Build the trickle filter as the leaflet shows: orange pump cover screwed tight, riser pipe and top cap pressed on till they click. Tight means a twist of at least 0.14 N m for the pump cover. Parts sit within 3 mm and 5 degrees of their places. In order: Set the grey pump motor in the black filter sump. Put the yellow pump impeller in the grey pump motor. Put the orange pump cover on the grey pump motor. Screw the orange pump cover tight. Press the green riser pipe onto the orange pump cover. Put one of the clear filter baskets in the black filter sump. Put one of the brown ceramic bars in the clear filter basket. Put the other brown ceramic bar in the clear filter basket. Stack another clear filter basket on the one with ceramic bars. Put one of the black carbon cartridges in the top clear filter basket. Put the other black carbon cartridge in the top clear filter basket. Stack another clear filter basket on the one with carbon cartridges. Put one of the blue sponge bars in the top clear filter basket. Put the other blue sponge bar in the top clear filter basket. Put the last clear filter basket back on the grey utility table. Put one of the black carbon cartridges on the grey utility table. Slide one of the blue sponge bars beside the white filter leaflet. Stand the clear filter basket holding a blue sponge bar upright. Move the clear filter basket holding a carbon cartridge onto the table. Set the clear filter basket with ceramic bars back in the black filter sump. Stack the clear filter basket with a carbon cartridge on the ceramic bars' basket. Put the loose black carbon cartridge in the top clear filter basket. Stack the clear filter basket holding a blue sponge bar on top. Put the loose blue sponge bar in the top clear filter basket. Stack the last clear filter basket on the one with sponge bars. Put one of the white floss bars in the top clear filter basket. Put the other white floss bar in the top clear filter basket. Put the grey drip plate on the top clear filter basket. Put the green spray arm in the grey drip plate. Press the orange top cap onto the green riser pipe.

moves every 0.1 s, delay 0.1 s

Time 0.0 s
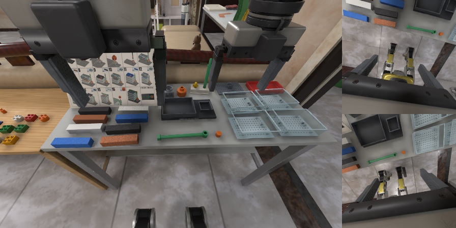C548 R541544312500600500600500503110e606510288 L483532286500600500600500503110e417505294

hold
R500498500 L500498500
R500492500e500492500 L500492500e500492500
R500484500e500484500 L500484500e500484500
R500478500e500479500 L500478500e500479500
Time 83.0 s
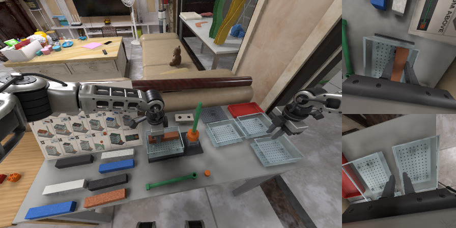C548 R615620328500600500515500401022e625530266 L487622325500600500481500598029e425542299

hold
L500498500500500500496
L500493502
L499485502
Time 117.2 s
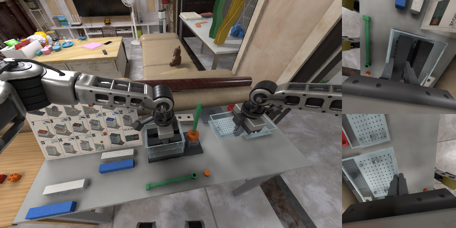C548 R571613325500600500523500403003e618531277 L496610315500600500481500598028e428535301

L500501500
L500500500500500500514
hold
R500499499 L500499500500500500506
R498496495 L500494500
R495492489 L500486500
R491486479 L500476500
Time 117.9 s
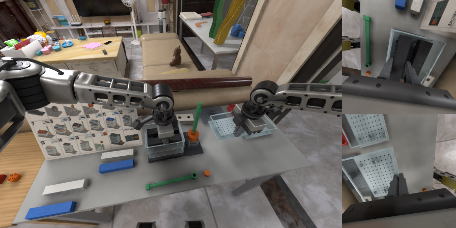C548 R571612324500600500523500403003e618530276 L496609315500600500481500598034e428535301

R487480469 L498470502
R482476462500501500500e509491488 L492476510
R477475459e504490491 L485487516500500501505
R469478463 L476497508
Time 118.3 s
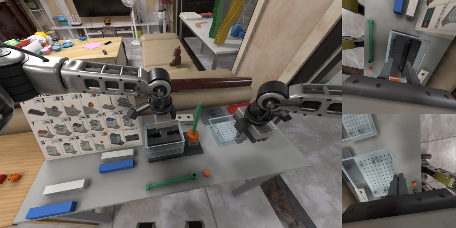C548 R564603310500600501522501403003e622528271 L494598318500600500481500598034e425529301

R462481468 L469504494
R455485475 L461509482
R451490480500501500500 L456511476500501500500
R448493485e459496544 L454511474
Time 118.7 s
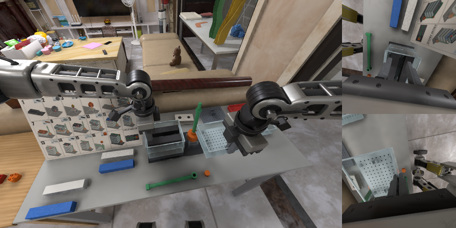C548 R547595297500600500522500402003e618525278 L479600314500600501481499598039e414529297

R447494487e453495543 L454511473
R447494488e448495539 L454511473
R447494489500501501500 L455511473
R447494496 L454511473499501500500
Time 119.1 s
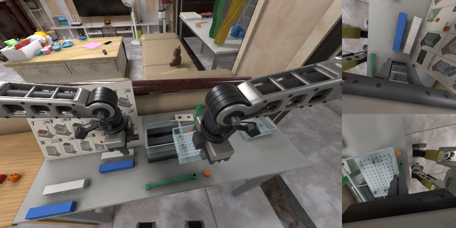C548 R524593291500600500521500402003e598524296 L459605303500600501482499598039e395530283

R449494505500501500500 L454511473
R456495521 L454511474
R465495535 L454511474
R475498538 L455511473
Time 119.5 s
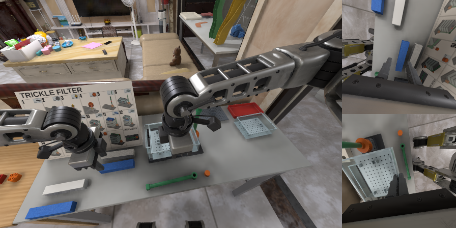C548 R504591296501600500520500402003e576524305 L439610291500600500483500598039e380531263

R482502532501501501500 L454510473
R490508520 L454510474500501500500
R496511509 L454511473
R500508503 L454511473e501496441
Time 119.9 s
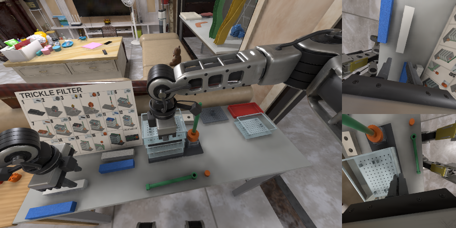C548 R497592307500600500519500402003e568525307 L420614280501600500483500599039e373531236

L455510474e505497446
L461509476e507496455
L470508477e508496466
L487509476e507496475
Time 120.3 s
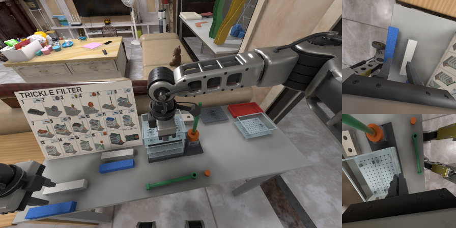C548 R497593307500600500519500402003e568526307 L402618268500600500483500599039e374529213

L502509476500501500500
L506511484
L504512494
L501509499
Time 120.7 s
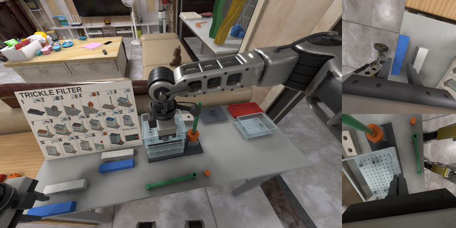C548 R497593307500600500519500402003e568526307 L401622260501600500484500599039e376527205

hold
hold
hold
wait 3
R500503500 L500504501e499498509
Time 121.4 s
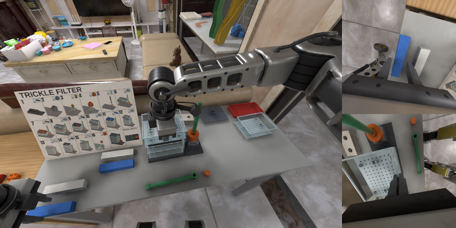C548 R497593307500600500519500402003e568526307 L401624260500600500484500599039e376527207

R500507501 L500508501e497497514
R500510501500500501500 L500513501e496499517
R500509500 L499516501e496500518
R500507500 L500514500e497501516
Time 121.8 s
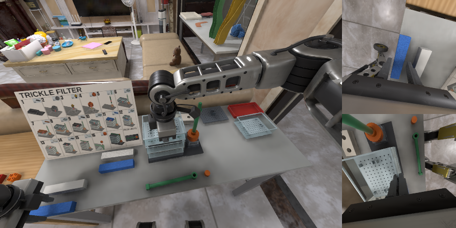C548 R497596308500600500519500402003e568528307 L401627261500600500484500599039e374526212

R500506500 L500509499e499500510
hold
hold
hold
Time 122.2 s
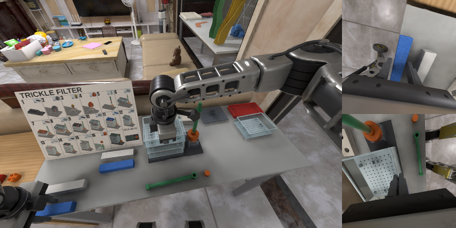C548 R497599308499600500519501402003e568529307 L401632261501600500484500599039e373527217

L500500501500500501461
hold
L500500500
hold
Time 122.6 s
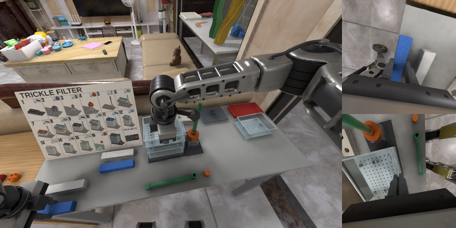C548 R497599308499600500519501402003e568529307 L401632261500600500484500599028e373527217

L500498500
L500493500
L500485500
L500477500
L500477500
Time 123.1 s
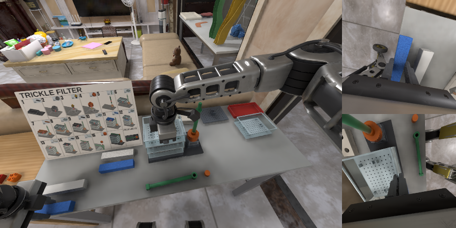C548 R497599308499600500519501402003e568529307 L401628261500600500484500599028e374526214

L500483500
L500490500
hold
hold
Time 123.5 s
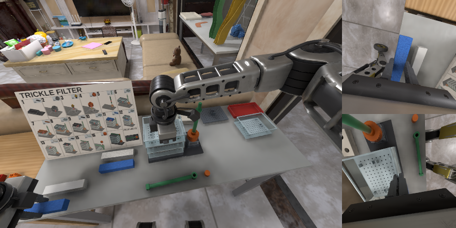C548 R497599308499600500519501402003e568529307 L401621261500600500484500599028e375523208

L500500500
hold
R500502500500500500514
hold
hold
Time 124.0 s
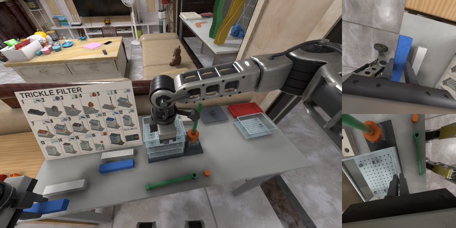C548 R497599308499600500519501402017e568529307 L401620261500600500484500599028e375523208

hold
R500496500 L502497502
R500490500 L505492505
R502480500 L510484511
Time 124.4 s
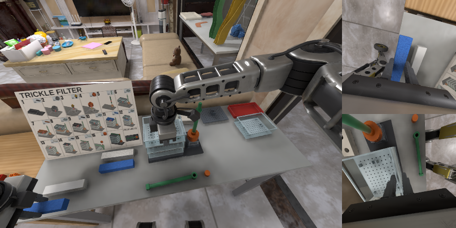C548 R497598308499600500519501402017e568529307 L402620261500600500484500599028e375523208

R506471499 L515474517
R516475497 L520466522
R531490495e529491493 L523461525500499499500
R544503494500499500505e541497488 L525459527e495510525
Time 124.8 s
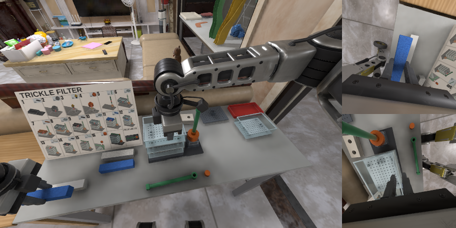C548 R502588307499600501519501402017e572524306 L409608269500600500484500599028e375525211

R550510492e548502483 L525458528e495512532
R553513492e549504478 L527460528
R553512495 L529463529
R553513498499499499500 L533470531
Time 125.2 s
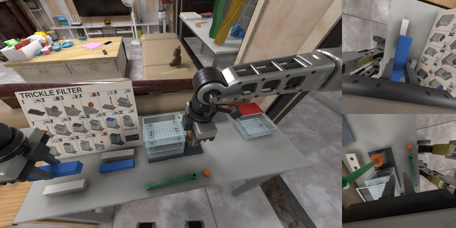C548 R524592304499600501520501402022e592524299 L420590281500600501483499599028e372528224

R553513500 L538477533500499500500
R553513504 L542485533
R553513508 L544492533
R553513511 L545497532500500500500
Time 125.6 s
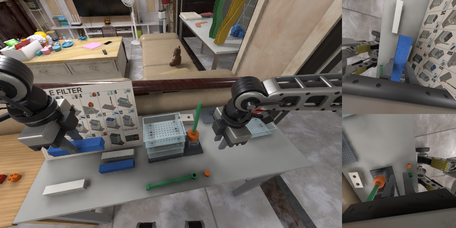C548 R547598305499600500521500402022e612526284 L437581295500600500482500598028e375527251

R552513513500499500500 L546499532
R551513514 L546500531
R551513515 L547501530
R550513518 L548501528501499500500e541498541
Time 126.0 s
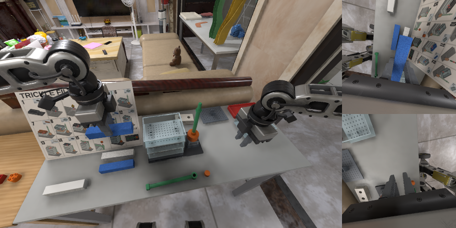C548 R569604311499600500521500402022e623529269 L457580309500600499482500598028e389527277

R549513521 L549500526e542497536
R548512525 L550500524e545498532
R545512528500499499500 L551500523e548498528
R544512530e496500510 L547502521
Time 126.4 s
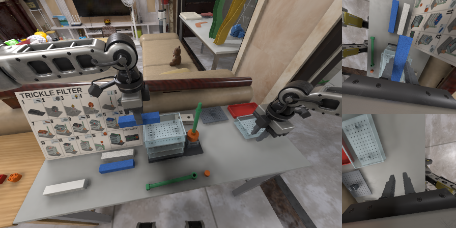C548 R591609321499600500521500402022e626530262 L478581320499600500481500598028e408527293

R543512531 L540504518
R539511530 L528507512
R532514525 L514512507500499499500
R522515517 L503511503
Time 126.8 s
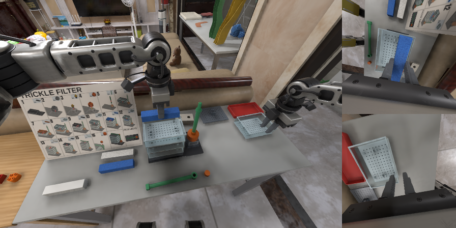C548 R608614333500600499522499403022e624531268 L493582326499600500481500598028e425527301

R510515509 L500506500
R503512503
L500500500
hold
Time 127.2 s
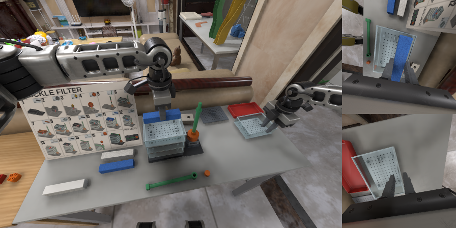C548 R613620337500600500522500403022e621534272 L494585326500600500480500598028e426528301

hold
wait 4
L500504500501501500500
L500510500
L500517500
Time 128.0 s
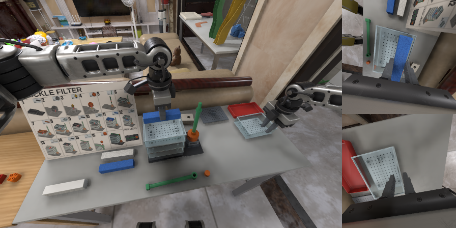C548 R613620337500600500522500403022e621534272 L494585327500600500481500598028e426529301

L500521500
L500521500
L500517500
L500512500
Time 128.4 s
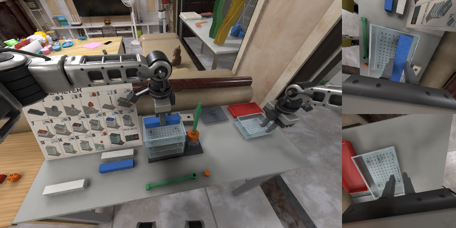C548 R613620337500600500522500403022e621534272 L494593327500600500481500598028e426533301

L500509500
L500508500
L500507500
hold
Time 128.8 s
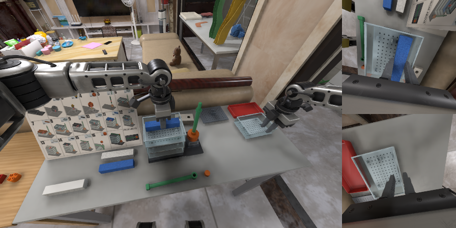C548 R613620337500600500522500403022e621534272 L494598327500600500481500598028e427535301

hold
L500500500
L500499500500500500514
hold
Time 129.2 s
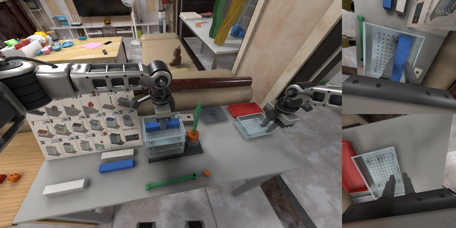C548 R613620337500600500522500403022e621534272 L494599327500600500481500598032e427535301

L500499501500500500488
hold
hold
hold
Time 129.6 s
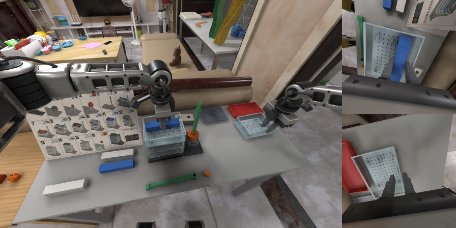C548 R613620337500600500522500403022e621534272 L494598327500600500481500598030e427535301

L500499500500500500504
L500494500
L500487500
L500477499
L499472498
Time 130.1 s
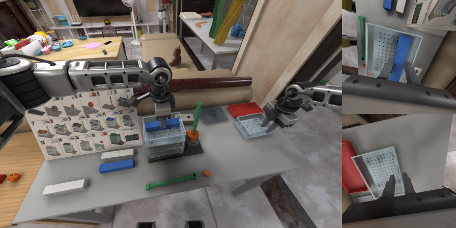C548 R613620337500600500522500403022e621534272 L494596327500600500481500598034e426534301

L492480495
L483494491500500500505
L472503484
L462507477
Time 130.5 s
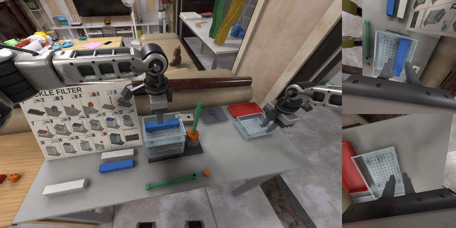C548 R613620337500600500522500403022e621534272 L490588325500600501481500598039e422530300

L456507473
L455507472
L455509472
L455513473
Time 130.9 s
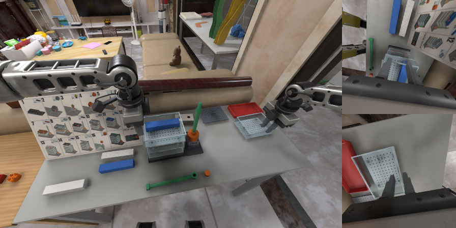C548 R613620337500600500522500403022e621534272 L473590314500600501481499598039e404531290

L458522475
L464532478
L471541483e480511474
L477545487
